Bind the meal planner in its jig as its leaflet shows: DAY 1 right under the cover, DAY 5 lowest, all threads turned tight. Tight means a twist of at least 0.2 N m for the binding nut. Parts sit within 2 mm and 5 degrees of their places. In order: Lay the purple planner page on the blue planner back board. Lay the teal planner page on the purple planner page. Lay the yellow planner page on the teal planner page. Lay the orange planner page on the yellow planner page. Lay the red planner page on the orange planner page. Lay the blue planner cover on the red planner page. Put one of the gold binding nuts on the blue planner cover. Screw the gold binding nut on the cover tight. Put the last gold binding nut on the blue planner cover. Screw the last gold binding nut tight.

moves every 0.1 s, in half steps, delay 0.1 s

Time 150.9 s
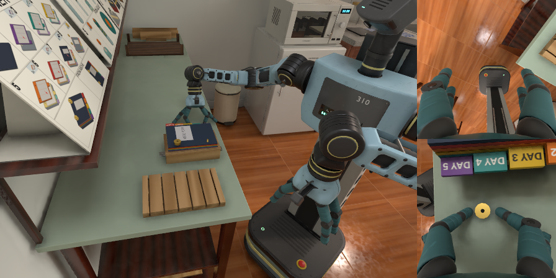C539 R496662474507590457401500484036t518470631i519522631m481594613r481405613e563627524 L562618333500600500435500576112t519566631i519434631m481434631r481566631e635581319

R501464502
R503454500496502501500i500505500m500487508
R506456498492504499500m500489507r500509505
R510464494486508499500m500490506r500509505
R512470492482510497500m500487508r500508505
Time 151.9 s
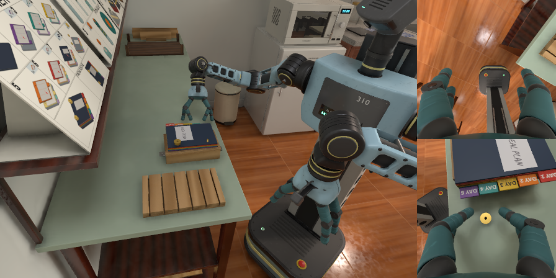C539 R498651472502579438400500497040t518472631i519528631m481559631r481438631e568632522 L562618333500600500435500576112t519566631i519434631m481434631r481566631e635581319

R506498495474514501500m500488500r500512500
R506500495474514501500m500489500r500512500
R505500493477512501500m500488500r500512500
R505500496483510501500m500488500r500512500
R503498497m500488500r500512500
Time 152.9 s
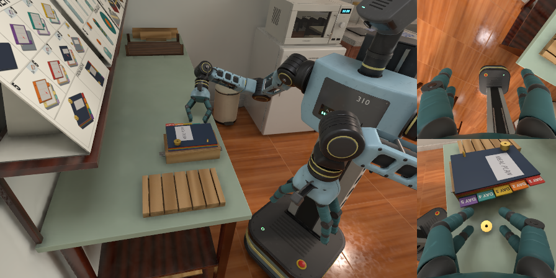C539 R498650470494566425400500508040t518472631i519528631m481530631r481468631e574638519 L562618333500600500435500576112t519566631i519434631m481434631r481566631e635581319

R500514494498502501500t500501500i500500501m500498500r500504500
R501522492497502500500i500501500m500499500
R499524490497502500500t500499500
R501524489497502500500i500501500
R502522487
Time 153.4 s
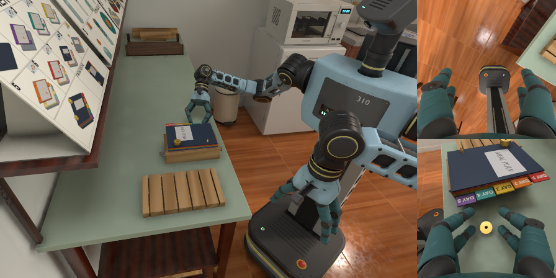C539 R498654468493564424400500509040t518472631i519528631m481528631r481472631e575639518 L562618333500600500435500576112t519566631i519434631m481434631r481566631e635581319

R505516490
hold
hold
R502498499
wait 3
Rt500506500i500494500m500494500r500506500
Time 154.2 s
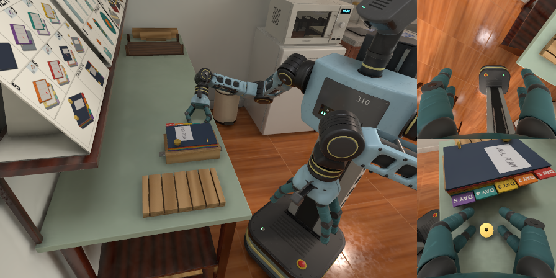C539 R498657467493564424400500509040t518472631i519528631m481528631r481472631e576640517 L562618333500600500435500576112t519566631i519434631m481434631r481566631e635581319

Rt500512500i500488500m500488500r500512500
Ri500488500m500488500
Rt500503499i500495499m500495499r500505499
Rt500503500i500496500m500499500r500501500
Rt500502499i500497499m500495498r500505498
Rt500506499i500492498m500489497r500511497
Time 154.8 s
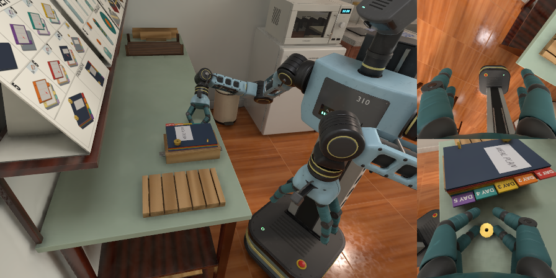C539 R498657467493564424400500509018t518483631i519517631m481519631r481481631e576640517 L562618333500600500435500576112t519566631i519434631m481434631r481566631e635581319

Rt500508497i500488496m500485495r500515495
Rt500506498i500490496m500486495
Ri500495498m500487496r500513496
R503496500t500494502i500508503m500497500r500502500
R502484506t500494503r500503500
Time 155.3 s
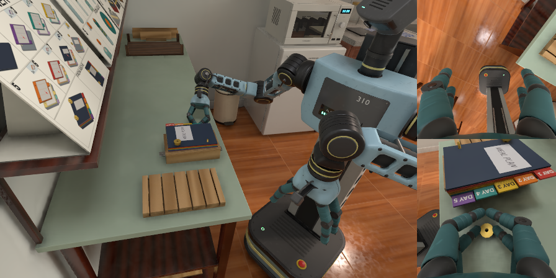C539 R498657467493564424400500509000t518491628i519506627m481518631r481482631e576640517 L562618333500600500435500576112t519566631i519434631m481434631r481566631e635581319

R501468510500498500500m500496500
R504448507500494500500r500505499
R506432500500488500500m500494499
R511412482500482500500r500506499
R514398464500474500500m500493499
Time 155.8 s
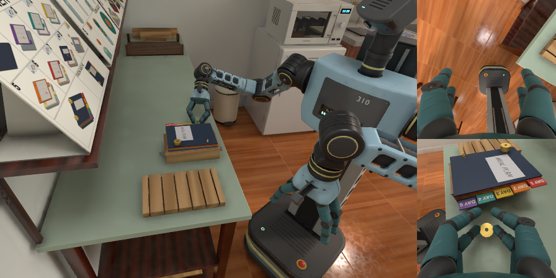C539 R498648468496564423400500505014t518485631i519515631m481518632r481482632e571637519 L562618333500600500435500576112t519566631i519434631m481434631r481566631e635581319

R519392436500470500500m500493498r500507498
R521402414500466500500
R524426393500464500500m500492497r500508497
R527456383498466501500
R526492386498470501500r500509497
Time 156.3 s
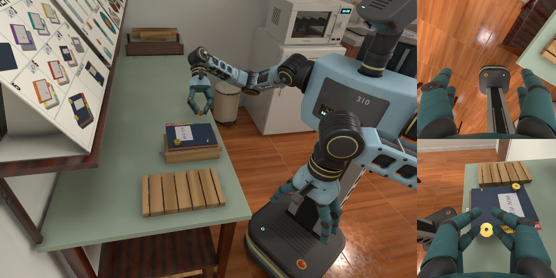C539 R502628452514565425402500482014t518485631i519515631m481518632r481482632e555628519 L562618333500600500435500576112t519566631i519434631m481434631r481566631e635581319

R525518397497474500500m500491496
R522538418497480500500r500510497
R519544439497484500500m500490496
R513534463
Rr500511496
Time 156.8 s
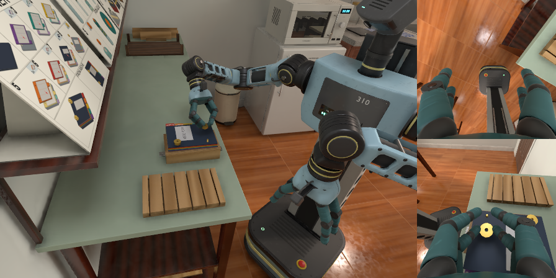C539 R507633433527565428406500465014t518485631i519515631m481518631r481482632e548625517 L562618333500600500435500576112t519566631i519434631m481434631r481566631e635581319

R505506493m500489496
Rr500512496
hold
Rm500488496r500512496
R503498497r500513495
R505498493m500487496
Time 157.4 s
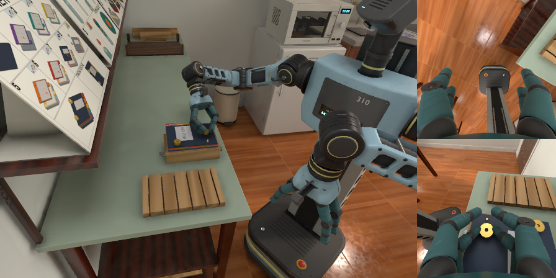C539 R507635432527564428406500465014t518485631i519515631m481518631r481482632e549625516 L562618333500600500435500576112t519566631i519434631m481434631r481566631e635581319

R507498489r500514495
R508500488
R507500486m500486495r500514495
R507500486m500485495
R507498486r500515495
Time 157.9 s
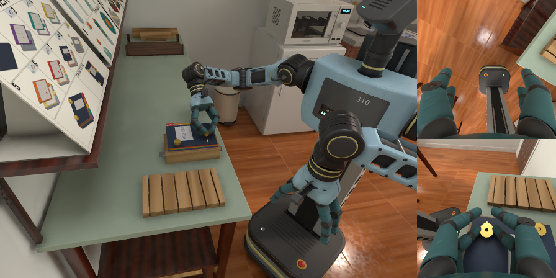C539 R508635429527564428406500465014t518485631i519515631m481518632r481483631e548625516 L562618333500600500435500576112t519566631i519434631m481434631r481566631e635581319

R508498488
R507498486m500484494r500515494
R507500486r500516494
R507502489
R507502489m500483494
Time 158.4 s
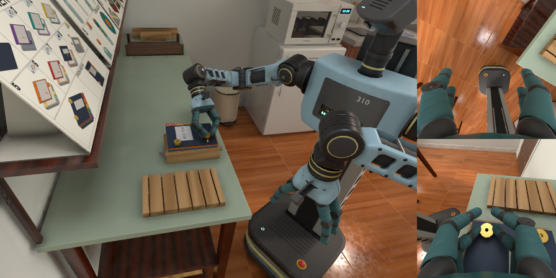C539 R509635426527564428406500465014t518485631i519515631m481518632r481483632e547624516 L562618333500600500435500576112t519566631i519434631m481434631r481566631e635581319

R506504492
R505506496m500482493r500517493
R504510499
R503512500
R503510500r500518493
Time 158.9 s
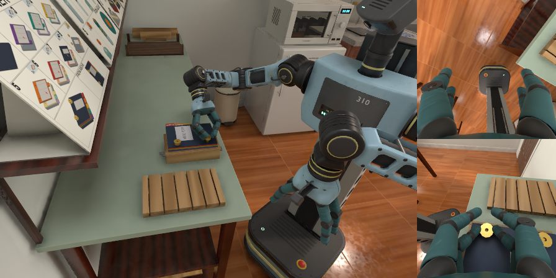C539 R509637425527564428406500465014t518485631i519515631m481518632r481483631e547625515 L562618333500600500435500576112t519566631i519434631m481434631r481566631e635581319

R503506500m500481493
Rm500481492
hold
Rm500480492r500519493
Rr500519492
R502500499504502502500t500501500m500488496r500512496
R503500495525516508500t500504499i500495499m500490497r500510497
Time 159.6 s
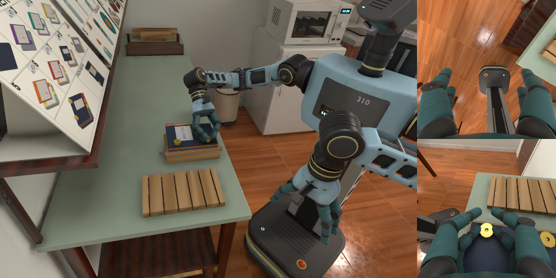C539 R509638425527564428406500465014t518485631i519515631m481517632r481483632e547625515 L562618333500600500435500576112t519566631i519434631m481434631r481566631e635581319

R505500490546532514500t500507497i500490496m500487495r500513495
R504500486564554514500
R501500483569568510500t500498501i500503501m500496499r500504499e433328507
R497502490559570505500t500495502m500495499r500505499e438258492
R495502497545562501500m500494499e457248465
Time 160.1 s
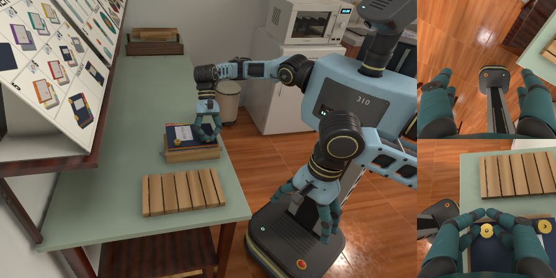C539 R509639423503588453400501496004t518489630i519509629m481518632r481482632e537598517 L562618333500600500435500576112t519566631i519434631m481434631r481566631e635581319

R494502500534552497500m500493499r500507499e475302445
R496502495530548495500i500501501m500492498r500508498
R493502495535554489500m500491498r500509498
R489506496546572480500r500510497
R487506498543596474500m500490497
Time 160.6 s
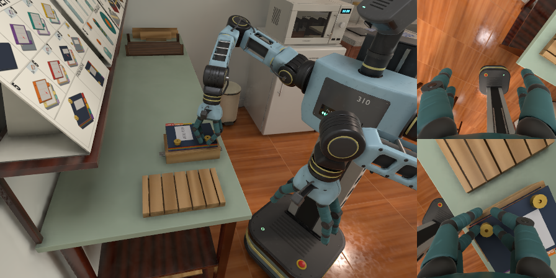C539 R507640423493598482407500537012t518486631i519514631m481518632r481481632e531563501 L562618333500600500435500576112t519566631i519434631m481434631r481566631e635581319

R488504502529618478500m500490497r500512497
R489502512512632490500m500489496
R491500521503640497500m500488496r500513496
R497498524500642500500m500487495
R499498524498644501500m500486495r500513495
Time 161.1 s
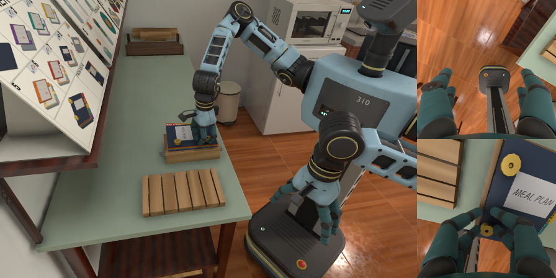C539 R504641426501600500471500596012t518486631i519514631m481518633r481482632e532554490 L562618333500600500435500576112t519566631i519434631m481434631r481566631e635581319

R507498523501644502500r500514495e517476499
R511498522501644502500m500485494r500515495e514488507
R514500520502642499500m500484494e512488505
R517498517500642500500m500483493r500516494e509494511
R522498513500642500500e508492506
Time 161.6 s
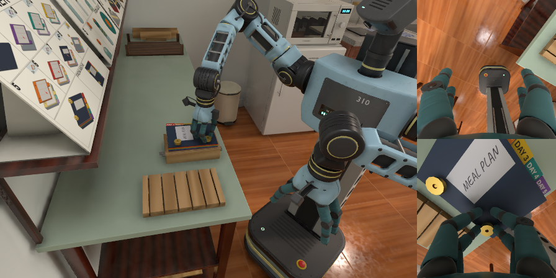C539 R505641430500600500569500572012t518486631i519514631m481518632r481483632e535550492 L562618333500600500435500576112t519566631i519434631m481434631r481566631e635581319

R525498508500644500500m500482492e508492504
R525498502502644499500m500481492r500517493e506494500
R526498496502644499500e501500502
R525498492500644500500m500480492r500518493e499500498
R524498488500644500500m500479491r500518492e497502497
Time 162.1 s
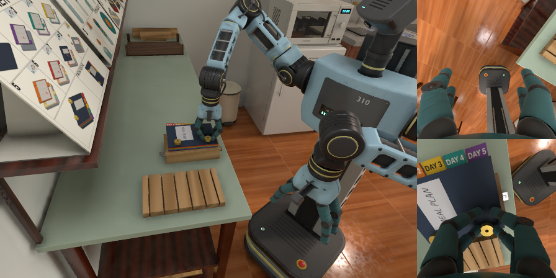C539 R510641432500600500597500475012t518486631i519514631m481518632r481483632e537549493 L562618333500600500435500576112t519566631i519434631m481434631r481566631e635581319

R520498483500642500500r500519492e494502492
R517498480499642498500m500478491e496496483
R512498477497642500500r500520491e503480469
R509498477498640501500m500477490r500521491e506476461
R506498479500622500500e517462446
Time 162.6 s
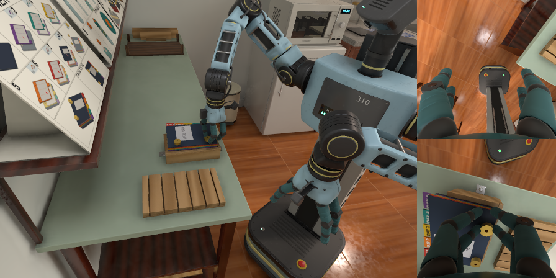C539 R514641428500600500526500403012t518486631i519514631m481517632r481483632e537546489 L562618333500600500435500576112t519566631i519434631m481434631r481566631e635581319

R501498486500578500500m500476490r500522490e516470457
R500498494497538500500m500476489e512480474
R502498499r500523490
Rm500476489r500524489
Rm500475489r500525489
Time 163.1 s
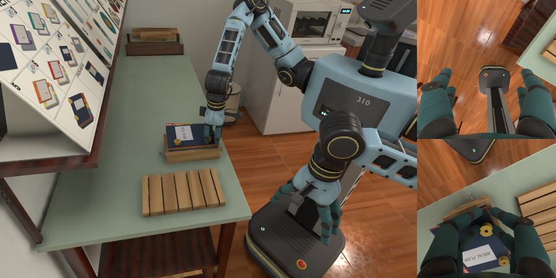C539 R514641426500600500480500402012t518486631i519514631m481517632r481482632e539542484 L562618333500600500435500576112t519566631i519434631m481434631r481566631e635581319

Rt500496500i500504500m500479489r500521489
Rt500487500i500514500m500489492r500511492
Ri500513500m500491492r500509492
Rm500492493r500508493
Rm500494495r500507495
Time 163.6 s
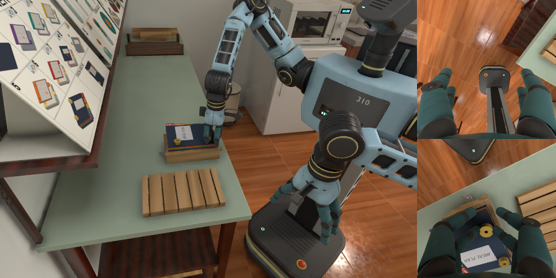C539 R514642426500600499481500402036t518474631i519526631m481517628r481481628e539542484 L562618333500600500435500576112t519566631i519434631m481434631r481566631e635581319

Rm500496497r500505497
R503496500501496502500m500498498r500504498
R500494506501462502500m500499500r500503499e484526527
R498492513501416502500m500501501r500501500
R493494516500378500500m500503502r500500501
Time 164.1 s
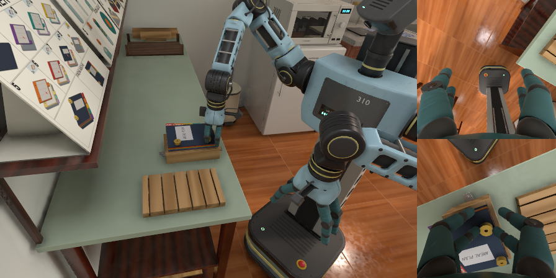C539 R513641427500600500500500400038t518473631i519527631m481518628r481481628e538545488 L562618333500600500435500576112t519566631i519434631m481434631r481566631e635581319

R487496516500362500500m500506503r500498502
R486498512500356500500m500508503r500497502
R485500507500356500500m500507502r500495502
R487500503501356502500r500494502e477544519
R489500499501356502500
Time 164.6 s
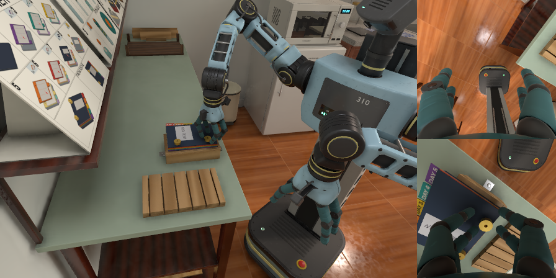C539 R510641429501600500586499449039t518473631i519528631m481526631r481476630e533555496 L562618333500600500435500576112t519566631i519434631m481434631r481566631e635581319

R490498495501358502500
R494498492500358500500r500498500
R498498491500358500500
R502500493498356501500
R505498493498356501500
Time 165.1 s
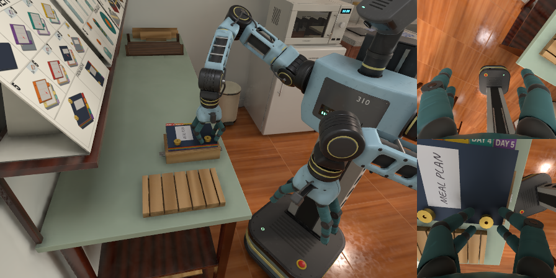C539 R508641428501600501586499550039t518473631i519528631m481527631r481473631e530560497 L562618333500600500435500576112t519566631i519434631m481434631r481566631e635581319

R508498494498356501500
R509498498500356500500
R510500499500356500500
R511500504500356500500
R509498508500356500500
